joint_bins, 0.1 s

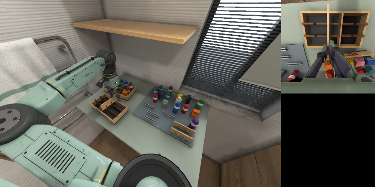R joints -90 104 82 101 -105 -99 7, 604 304 114, -7 2 -100, 35 94 0, 4. Torso joints 552. Base. Camera 235 22 546, 70 19 -69, 26 -96 0

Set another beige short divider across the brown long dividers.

128 126 129 129 130 129 128 0 128 128 128 128
